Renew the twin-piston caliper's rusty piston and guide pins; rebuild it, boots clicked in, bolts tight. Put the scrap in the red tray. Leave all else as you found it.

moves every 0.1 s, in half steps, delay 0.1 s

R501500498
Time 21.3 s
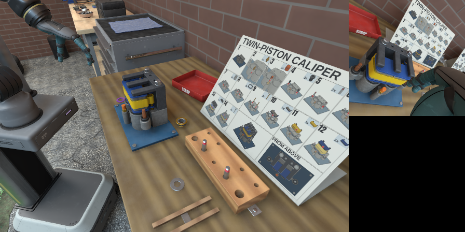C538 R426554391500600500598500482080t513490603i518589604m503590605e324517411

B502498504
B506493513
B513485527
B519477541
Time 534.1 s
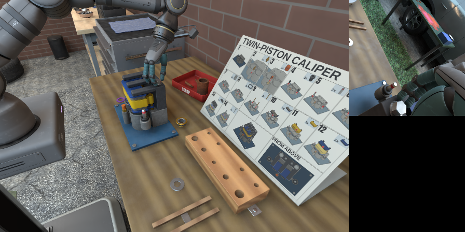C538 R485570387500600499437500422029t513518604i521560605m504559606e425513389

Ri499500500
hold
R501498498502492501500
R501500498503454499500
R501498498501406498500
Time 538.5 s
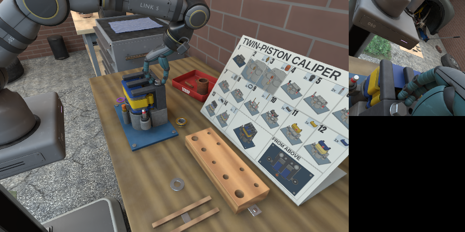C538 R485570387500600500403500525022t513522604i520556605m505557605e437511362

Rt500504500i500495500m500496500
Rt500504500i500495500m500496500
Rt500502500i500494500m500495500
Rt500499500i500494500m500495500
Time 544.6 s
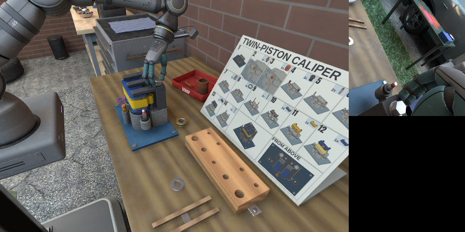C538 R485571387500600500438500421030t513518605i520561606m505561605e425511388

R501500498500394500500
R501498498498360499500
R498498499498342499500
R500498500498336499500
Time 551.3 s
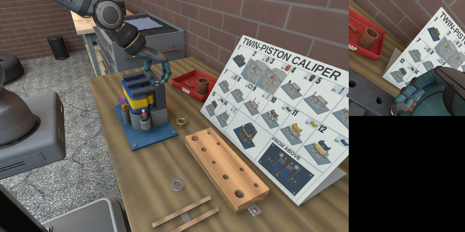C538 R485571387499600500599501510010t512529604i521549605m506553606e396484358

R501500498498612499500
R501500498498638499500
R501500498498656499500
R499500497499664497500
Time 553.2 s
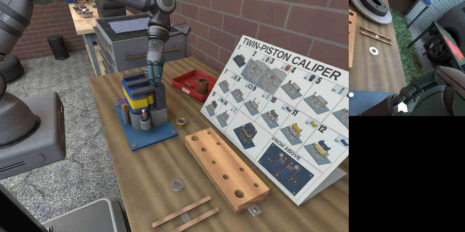C538 R486571387500600499469499405010t511528604i521549605m506553605e420505386

Rt500499500i500501500m501502500
Rt500498499i499501499m501503500
Rt500498499i500502499m501504500
Rt500492500i500508500m500508500
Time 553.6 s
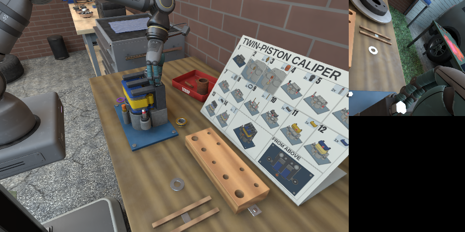C538 R485571387500600500469500405015t511525604i521552605m507554605e420505386

Rt501493500i499510500m499509500
Ri499508500m499509500
Rt501498500i499503500m498505500
Rm499500500
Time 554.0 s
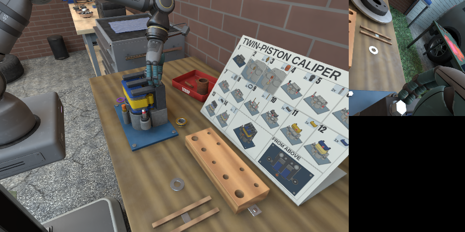C538 R485571387500600500470500405031t512519604i520561605m506563605e420505386

hold
R501500498500486500500m500497500
R503500499500456500500m500497500
R503500499500440500500
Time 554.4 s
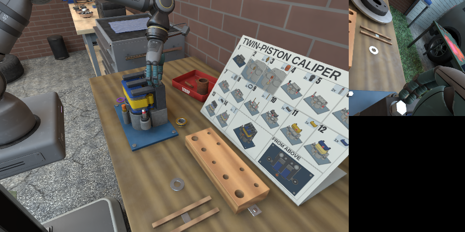C538 R485571387500600500472500404030t512519604i520561605m505562605e419504386

R503500499500448500500t501504500i500498500
R501500498500468500500t501510498i499495499m500496499
Rt501515497i499492499m500494498
Rt501509498i500495499m500495499
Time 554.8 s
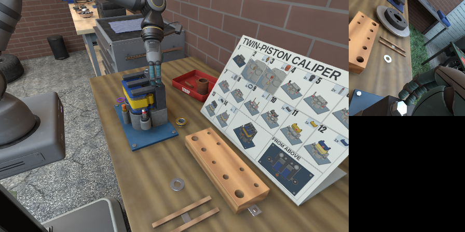C538 R485571387500600500497500400022t513524603i520558605m505559605e415500384

Rt499492502i501504501m500503501
Rt499489502
Rt499494502i500502501m500497501
Rt500498500i500499500m500496500
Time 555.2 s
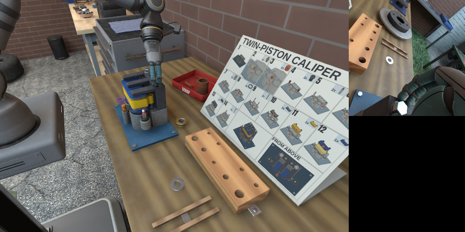C538 R485571387500600500498500400026t513521604i520559605m505559605e414500384

Rt500501500i500499500m500495500
Rm500495500
Rm500495500
Rm500495500
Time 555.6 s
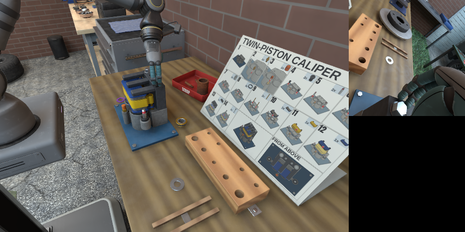C538 R485571387500600500498500400022t513520605i520558605m505553605e414500384

Rt500505499i500497499m500498499
Rt501517496i499491498m500493497
Rt503527490i498486496m499488494
Rt503528487i498486495m499486492
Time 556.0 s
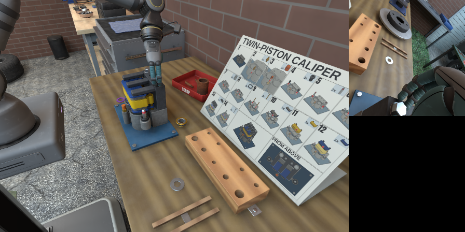C538 R485571387500600500498500400013t513526604i520553604m505552605e414500384

Rt503527487i498488496m499483491
R500500500m499482491
R501500498502502501500t503523490i499491497m499483492
R504500497502508501500t502526488i499490496m496482491
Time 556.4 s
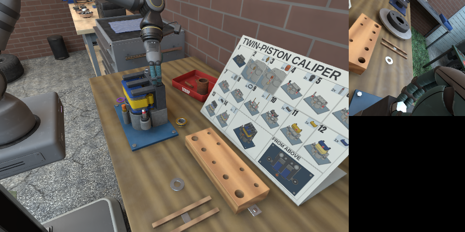C538 R485571387500600499498499400011t514528603i519551604m508553606e415500384

R505500498502518501500t502527487
R504500497500530500500t503528487i498489496m497479490
R500498496500540500500m502482491
R501500494500552500500
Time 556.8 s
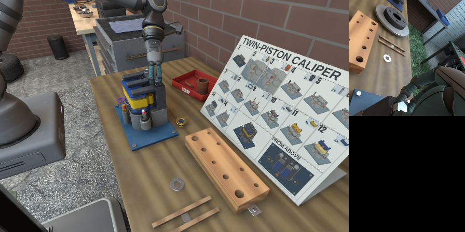C538 R485571387500600500489500401008t512529603i521550604m502549605e417502385

R505500494501560498500
R510500494501566498500i497486495
R510500494501568498500
R510500494501568498500
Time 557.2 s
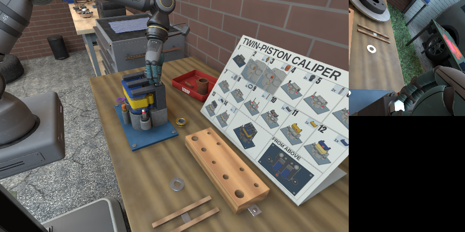C538 R485570387499600500460500409009t512528604i520549604m507550606e423507386

R507500495501560498500t505529486i497489496
R507500495499542497500
Rt509528486i497491496m496481489
hold
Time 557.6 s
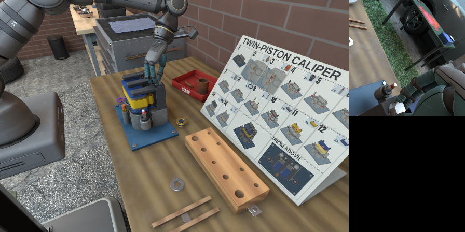C538 R485570387499600500435500424008t507529603i520548604m508551606e427512385

Rt512528487m496480489
hold
Rt513528486
Rt508517494i499495498m498488494
Rt501501500i500499500m501499500
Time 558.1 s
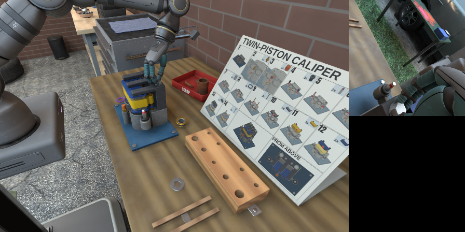C538 R485570387500600499433499426009t506528603i519549604m506551606e427512385

Rt500499500i500501500m501501500
Rt500498500i500501500m501502500
Rt501498500i500502500m501503500
Rt501498500i500503500m501503500
Rt503492500i500509500m500510499
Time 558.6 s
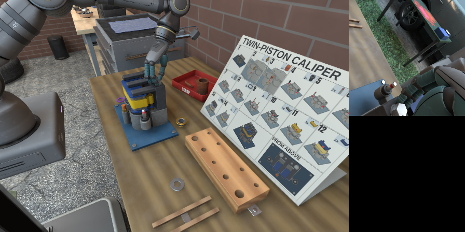C538 R486571387500600500433500426014t506525603i519551604m507553606e427512385

Rt506491501i500509501m499511499
Rt506493501i501507501m498510499
R500500500t504498501m498502500
Rm499498500
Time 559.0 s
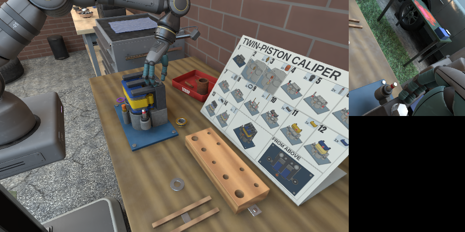C538 R486571386500600500433500426031t512518604i520559605m506564605e427512385

hold
hold
R501500498502456501500m500499500
R501500498500412500500
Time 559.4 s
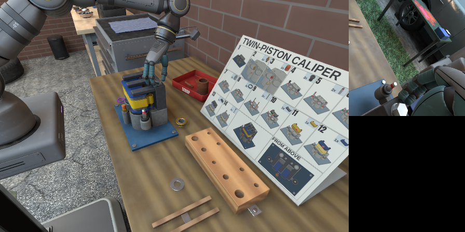C538 R486571386500600500435500424029t512518605i520559605m506561605e427511385

R500498500500374500500i500501500
R501498503500364500500
R501498503499394502500
hold
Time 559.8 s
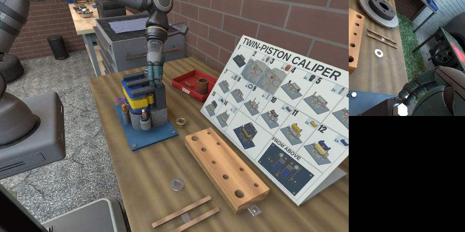C538 R486571387500600501493501400029t512518605i520560605m506560605e416501385

hold
hold
R501500498
hold
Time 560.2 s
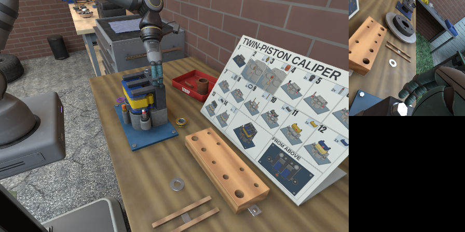C538 R486571387500600500505500400029t512518605i520560605m506560605e413499384

Rt500503500i500497500m500497500
Rt500505500i500495500m500495500
Rt500505500i500495500
Rt500505500i500495500m500495500
Rt500504500i500495500m500495500
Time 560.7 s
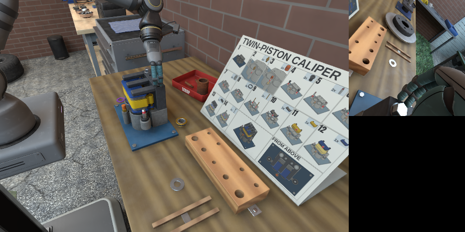C538 R486571387500600500505500400019t512523605i520555605m506555605e413499384

Rt500504500i500495500m500495500
Rt500505500i500494500m500495500
Rt501500500i500494500m500497500
Ri500494500m500500499
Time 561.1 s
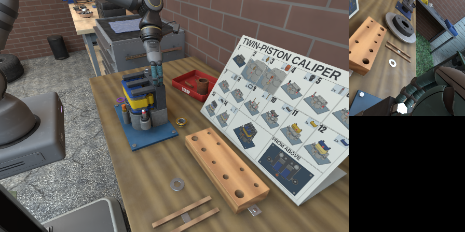C538 R486571387500600500505500400013t513525605i520549606m506552606e413499384

Rt500504499i500499499m500498499
Rt501518494i498494497m499492496
Rt502528489i497490495m499488495
Rt503527489i497489496m499486494
R501500498500504500500t503527488i498488495m499485493
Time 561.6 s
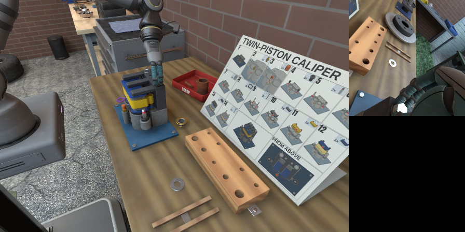C538 R486571387500600500505500400010t513528604i520548605m505552606e414499384

R501500498500512500500t503530486i497486494m499483492
R501500498501524498500t504533483i497485492m499481490
R500500496500536500500t504534482i496484492
R499500497500548500500
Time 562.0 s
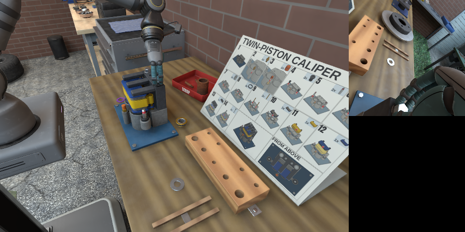C538 R486571387500600500496500400008t512528604i521546605m505552606e415501385

R500500496500556500500i496486493m499480489
R500500496502560501500t506534482i495491496
R500500496503564499500
R497500496503564499500
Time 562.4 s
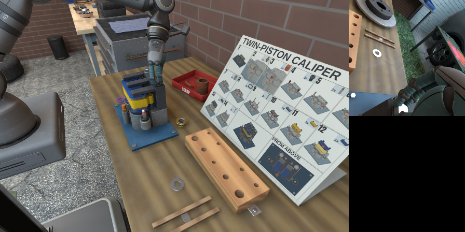C538 R486571387500600500467499406006t508528604i520542603m506553606e421506386

R497500496501566498500t511534481m498479488
R496502498500564500500
R496502498500562500500
R496502498502546501500
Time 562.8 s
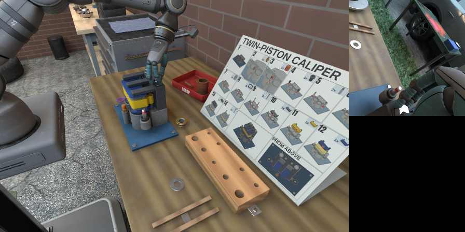C538 R487571386500600499438500422006t506529603i519541603m505553606e427511386

Rt515534482i498494497m499477487
R496500500
hold
hold
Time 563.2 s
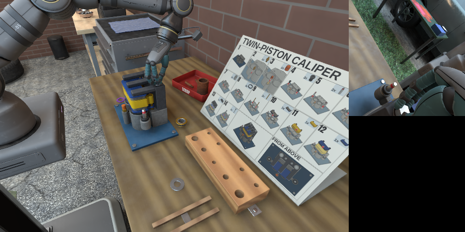C538 R487571386500600499429500429005t505529603i518541603m504553606e429513385

Rt517534481
Rt514527488i499496498m500482491
Rt505510498i500499500m500493498
Rt500499500i500501500m499500500
Rt500499500m499501500
Rt500499500i500502500m499503500
Rt501498500i500503500m500503500
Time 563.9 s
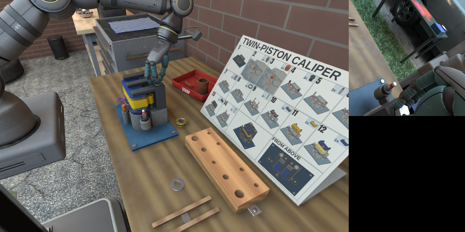C538 R486571386500600500429500430009t504526604i519542603m504554606e429513385

Rt502494500i501509501m500506500
Rt506490500i502518502m500511499
Rt507492501i501520502m501511499
Rt506496500i500515501m501505499
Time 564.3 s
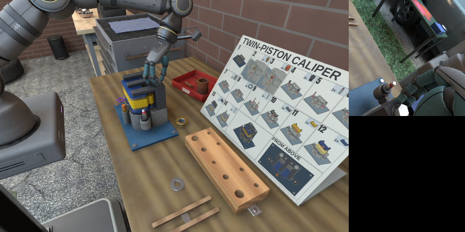C538 R486571386500600500429500430029t509519604i520557605m505564605e428513385

Ri499504500m501498500
Rt502501500i500498500m500495500
hold
hold
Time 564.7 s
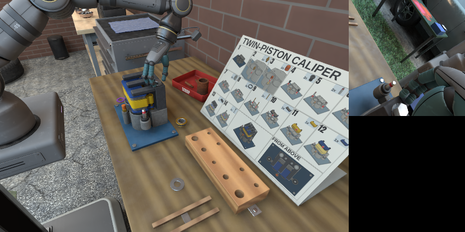C538 R486571386500600500429500430030t512518604i520561605m505561605e428513385

R501500498500468500500m500499500
R500500500500434500500
R499500502500404500500
R497498501500396500500
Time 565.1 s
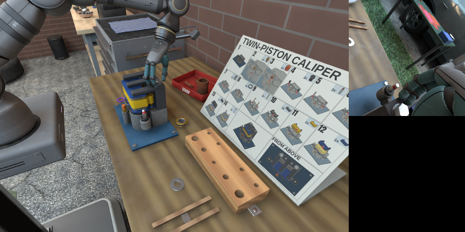C538 R486571386500600500448500415029t512518604i520560605m505560605e424509386

R498498499498418499500
hold
hold
R503500499500492500500
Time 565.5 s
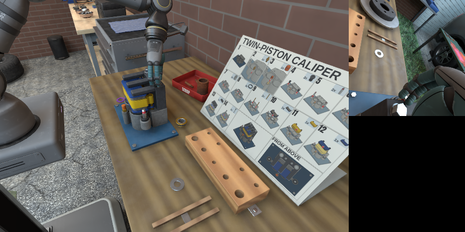C538 R486571386500600500480500402029t512518604i520560605m505561605e417503386

hold
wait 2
Rt500502500i500498500m500498500
Rt500504500i500496500m500495500
Rt500504500
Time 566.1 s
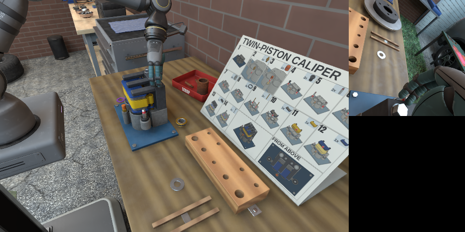C538 R486571387500600500482500402028t512519604i520559605m505560605e417503386

Rt500504500i500496500m500495500
Rt500504500i500496500m500495500
Rt500504500i500496500m500495500
Rt500504500i500496500m500495500
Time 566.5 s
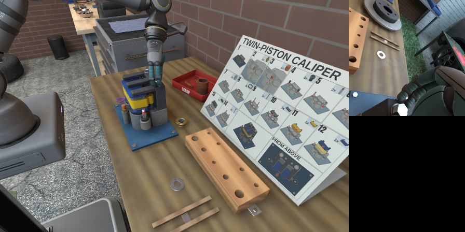C538 R486571387500600500482500402017t513524604i520554605m505553605e417503386

Rt500504500i500496500m500495500
Rt500499500i500496500m501500500
Ri500496501
Ri500496500m500500499
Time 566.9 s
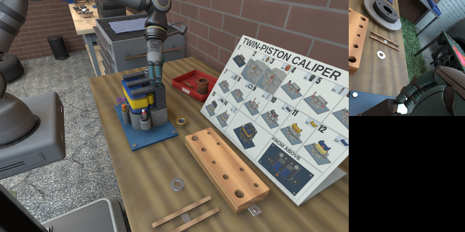C538 R486571387500600500482500402014t513524605i520550605m506551606e417503386

Ri500495500
Rt500501500i500494500
R500500500t501510497i499495498m500496498
Rt501516495i498493496m500493497
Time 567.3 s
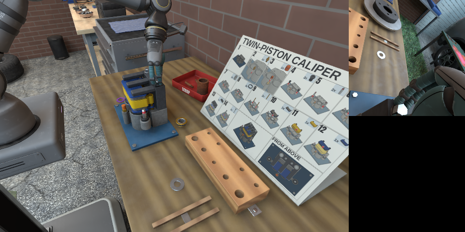C538 R486571386500600500481500402012t513524605i521546606m505551605e417503386

hold
R500500500500502500500t501516495i498493497m499491497
R500500500500506500500t501519494i497491497m499490496
R499500502500514500500t502521492i497490496m499489495
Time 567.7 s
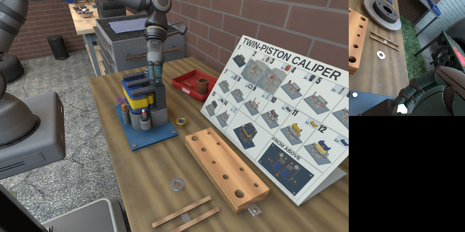C538 R486571386500600500481500402009t513526604i521546605m505551605e418503386

R497500501500524500500t502523491i497489495m499487494
R497500501500536500500t503525489i497486493
R497500501502546501500
R498500499502552501500i496488494m500488494
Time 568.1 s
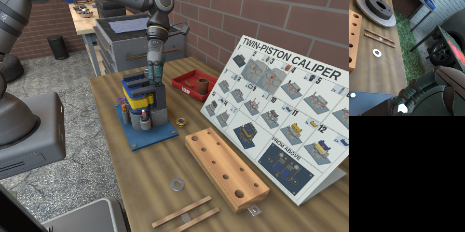C538 R486571387501600500469500405006t512528604i522543604m505550605e420506387

R496500498502556501500i495494497m500486493
R496500498500558500500
R498500499500560500500
R496502500500558500500t507525489
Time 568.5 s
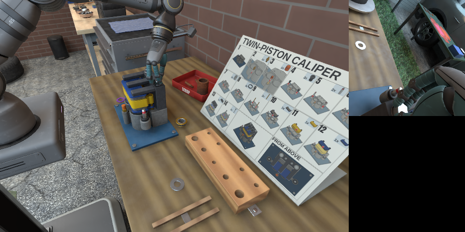C538 R486570386500600500444500417006t509528604i521542604m507551605e426510386

R496502500500544500500
Rt510525489
hold
Rt512525489i498495498
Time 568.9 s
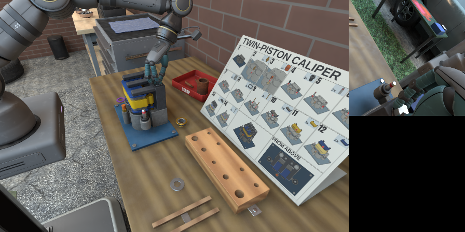C538 R486570386500600500427500431005t507528603i520541603m507552605e429513385

hold
Rt513525489m497484492
Rt511520492i498497498m498487494
Rt504507498i499499499m500496498
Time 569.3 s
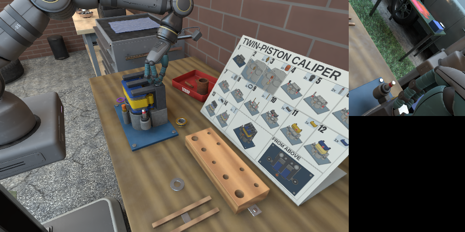C538 R486571386500600499427500432005t507528603i520541604m504551605e429513385

Rt500499500i500500499m502501500
Rt500498500i500501500m502502500
R496500500t500497500i500502500m501502500
Ri500503500m501503500
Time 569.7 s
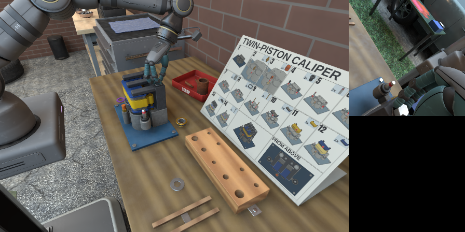C538 R486571386500600500427500432009t506526603i520542603m506553604e429513385

Rt502495500i501508500m501506500
Rt504492501i501517501m501509501
Rt505494501i499520501m500507501
Ri498515501m499502501
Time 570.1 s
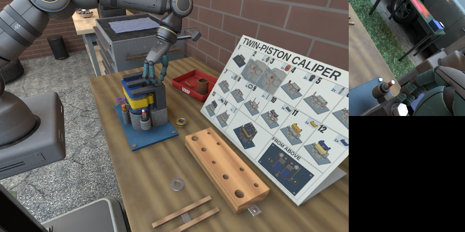C538 R486571387500600500427500432027t509519604i521557604m507561605e429513385

Rt503499500i499504501
Rt502500500
Ri500497501
Ri500498500
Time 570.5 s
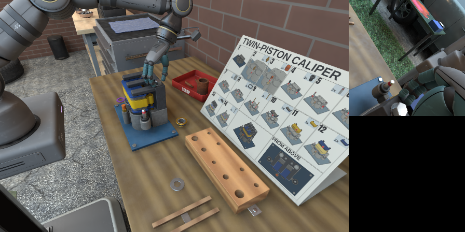C538 R486571387500600500427500432029t512519604i520561605m506560606e429513385

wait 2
R500500500500466500500
R500500500500430500500
R500500500500398500500
R500498500500390500500
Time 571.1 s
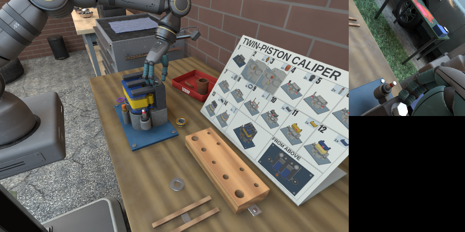C538 R486571387500600500440500420028t512519604i520560605m506560605e424509386

R500498500499416502500
R500500500499448502500
R500500500
hold
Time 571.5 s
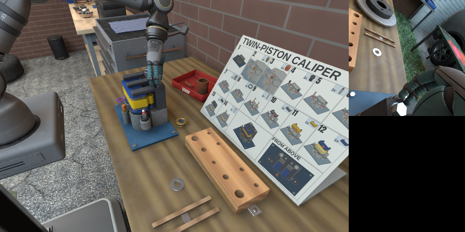C538 R485571387500600500479500402029t512519604i520560605m506560606e418503386

hold
hold
Rt500502500i500498500m500496499
Rt500504500i500496500m500494499
Ri500496500m500494500
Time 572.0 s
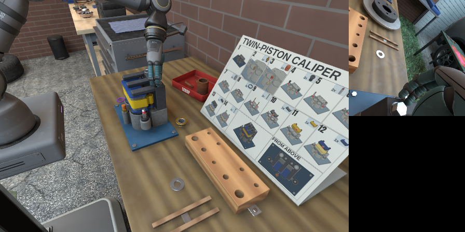C538 R485571387500600500481500402027t513519604i520559605m506558605e417503386

Rt500504500i500496500m500495500
Rt500503500i500495500m500496500
Rt500503500m500495500
Rt500503500i500495500m500495500
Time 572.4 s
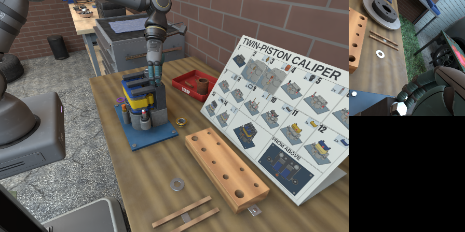C538 R485571387500600500481500402017t513524604i520554605m506552605e417503386

Rt500503500i500495500m499500500
Rt500499500i500495500m500501499
Ri500495500
Rt501511497i499495498m500493497
